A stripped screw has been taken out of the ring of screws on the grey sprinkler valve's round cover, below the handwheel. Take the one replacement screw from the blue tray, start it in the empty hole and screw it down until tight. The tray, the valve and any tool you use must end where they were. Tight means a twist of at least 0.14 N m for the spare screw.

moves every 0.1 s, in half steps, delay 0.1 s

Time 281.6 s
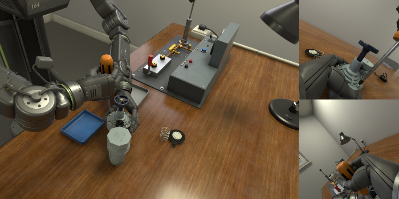C542 R485580364508512599600495493015t513523605i521552606m505549606r492534555l482533550e392556347 L493624357463531413408500540072t511501604i517413605m503422606r489423603l477423590e474601478

Rt503527489i497486495m499491494
Rt502525490r500500498
R500500502t502523491m499490495r500500498l501500498
R500504502r500500498
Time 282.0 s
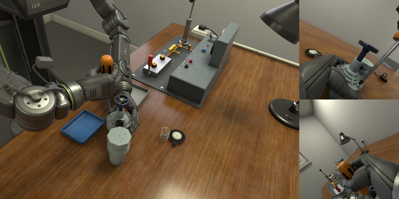C542 R485580364508512599600495493009t513527604i519549605m505548605r492534553l482533548e392556347 L493624357463531413408500540072t512501604i517413605m503422606r489423603l477423590e474601478

R500506504500506500500r500500498l500500498
R500504504502524500500
R500504504502542500500r500500498l500500498
R498502502502554500500
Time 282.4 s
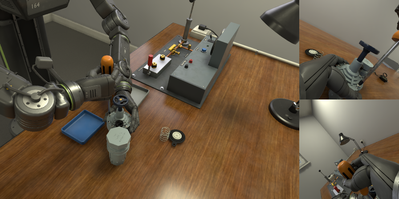C542 R485580364511512599599495490009t513527604i519549605m504548605r492534551l482533546e391556346 L493624357463531413408501540072t511501604i518413605m503421606r489423603l477423590e474601477

R498502502502560500500
R498502504502560498500t501522491r500500498l500501498 Lt502480501
R498502504502560498500
R498502504502560500500
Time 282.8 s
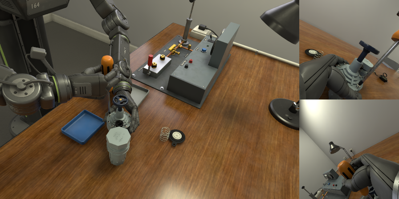C542 R486580364540511591591494460009t513527604i519549605m504547605r492534550l482533545e378557345 L493624357463531413408501540071t511501604i518413605m503421606r489423603l477423590e474601477

R498502504502556500500t500523491i499489496r500501498l500501499
R500502506502544502500
R499504510500530502500
R508500525e490618531
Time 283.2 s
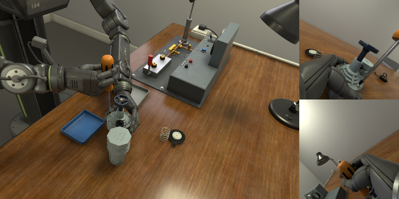C542 R487580363566509574575494434009t513527604i520549605m504547605r492535548l482534543e368565347 L493624357462531413408501540071t512501604i518413605m503422606r489423603l477423590e474601477

R501500512500516500500e493652554
R492504499502518500500e494654566
R485506487504522500500
R489506489504530498500
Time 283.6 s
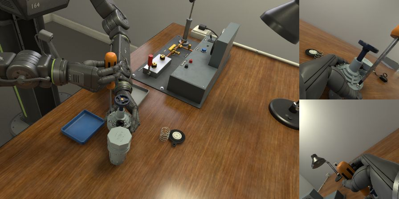C542 R489580365573511568568494427009t512526604i520549605m504547605r492536548l482534543e367585353 L493624357462531413408500540071t512501604i518413605m503422606r489423603l477423590e474601478

R494504496504540498500
R498504498504552498500 Lt502480501
R498502498504560498500
R498502496504564498500
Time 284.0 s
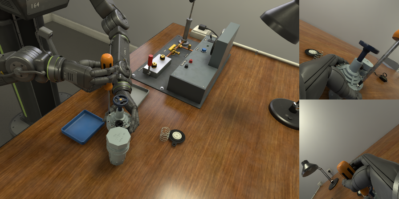C542 R487580364584510553554495416009t513527604i520549605m504547605r492536548l482534543e369606367 L492624357462531413408501540071t511501604i518413605m503421606r489423603l477423590e474601477

R498502498504566498500
R500502500504564498500e587574646
R500502502504564498500e580550627
R500502502504564498500e570530601
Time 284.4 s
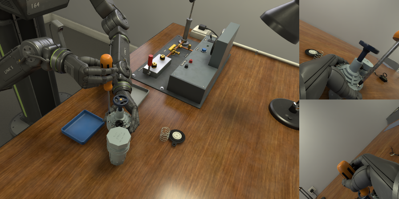C542 R488580362597509522522496403009t513527604i520549605m504547605r492536548l482534543e382623390 L493624357463531413408501540071t512501604i518413605m503421606r489423603l477423590e474601477

R500502502502564498500e561516578
R502502502502562498500e558506558
R502502504502562498500e558498540
R502502504502552498500t499523491i498490497r500501499l500501500e547494523
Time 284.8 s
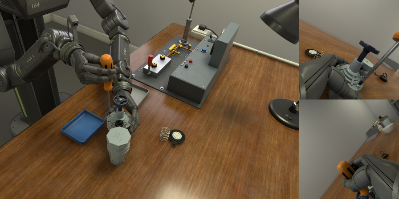C542 R488580361599509488488498401009t513527604i520549605m504547605r492536548l482534543e392627403 L493624357463531413408501540071t511501604i518413605m503421606r489423603l477423590e474601477

Lt504480501
hold
R500500502
hold
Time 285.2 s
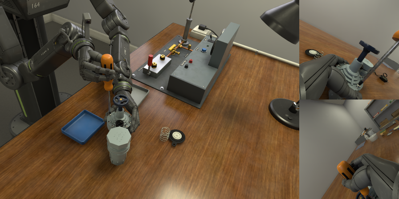C542 R488580361594508467467499406009t513527604i520549605m504547605r492537547l482535543e398626406 L493624357463531413408501540071t512501604i518413605m503421606r489423603l477423590e474601477

R500502502
R500502502
R500500502
R500498502t499517494i499492497m500494496
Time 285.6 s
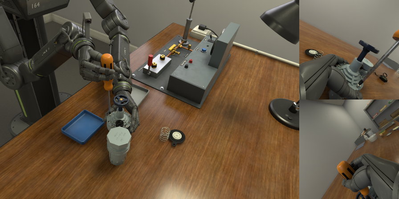C542 R488580361594508466466499406009t513527604i520549605m504547605r492537547l482535543e398626406 L493624357463531413408501540071t513501604i518413605m503422606r489423603l477423590e474601477

Rt500506498i500497499m500498499
R500498502t500499500i500501500m500501500
Rt500499500i500502500m500501500 Lt500480501
Rt500499500i499502500m500502500
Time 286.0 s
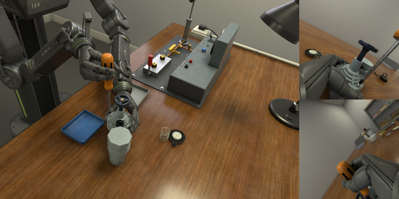C542 R488580361594508466466499406012t513525604i521550605m505548605r492537547l482535543e398626406 L493624357463531413408501540071t514501605i517413605m503422606r489423603l477423590e474601477

Rt500499500i500502500m500502500
Rt500496500i500506500m500506500r500500501l500499501
Rt499495500i500505500m500507500r500497503l500500502
Rt500497500r500499503l500499503 Lt498480501
Rt500500501r500498505l501498505
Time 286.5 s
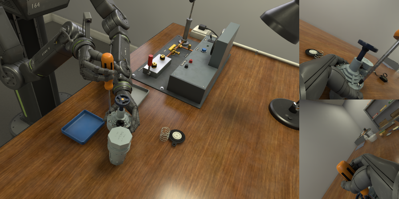C542 R488580361594508466466499406021t513521604i520555605m505554605r492536548l481535544e398626406 L493624357463531413408500539071t514501605i517413605m503422606r489423603l477423590e474601477

R500498502500496500500t500502500m501501500r500499503
R500498502500476500500r500500502l500500502e464494440
R500498504498450502500t500501500r500500502l500500501e428484399
R498500504498430502500l500500502
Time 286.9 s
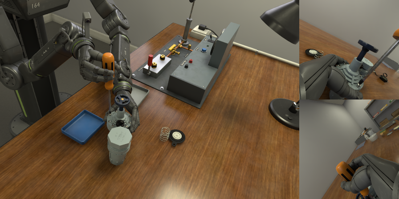C542 R488580361595508469469499405023t513521604i520557605m505557605r492534552l482533548e397626404 L493624357463531413408500539071t513501605i517413605m503422606r489423603l477423590e474601477

R496498504498420502500l500500501e391454363
R496498504498416502500r500500502l500500501 Lt497480501i499509502
R498496504496416502500
R498496504496416502500
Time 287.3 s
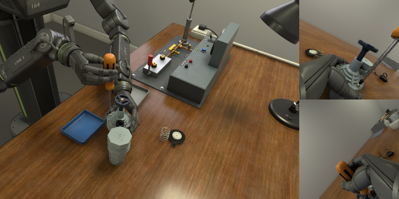C542 R488580362599509508509497400023t513522605i520557605m506557605r492534554l482533549e381620384 L493624357463531413408500539071t513501605i517413605m503422606r489423603l477423590e474601477

R496496504498418502500r500499501e413342354
R494496500500434500500
R492496495500452500500
R494496496500466500500
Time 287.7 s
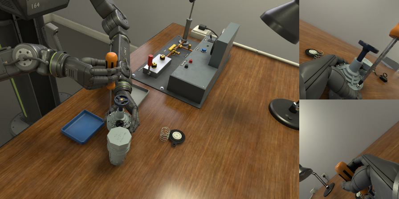C542 R488580365586510550551496414023t513521605i520557605m506557605r492534556l482533550e367600361 L493624357463531413408500539071t512501604i517415605m503422606r489423603l477423590e474601477

R498496500498470500500
R500496502498472500500
R500498502498474502500
R496498496500476500500
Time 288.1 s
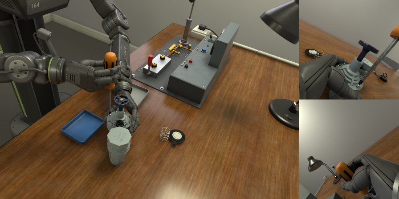C542 R488580365575510566566495425023t513521605i520557605m506557605r492533556l482533550e365583352 L493624357463531413408500539071t512501604i518415605m503422606r489423603l477423590e474601477

R495498492500476500500
R493498492500476500500
R492500497498472502500
R496502502498470504500
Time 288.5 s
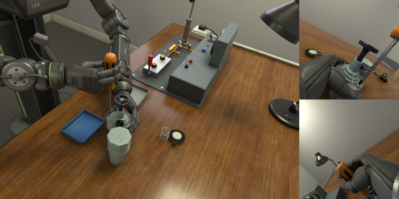C542 R487579365565509575576495435023t513521605i520557605m506557605r492533556l482533550e368563346 L493624357463531413408500539071t512501604i518415605m503422606r489423603l477423590e474601477

R498502502496466504500
R500502502496454502500
R500502502496438502500 Lt500480501i499507502
R500500504496424504500
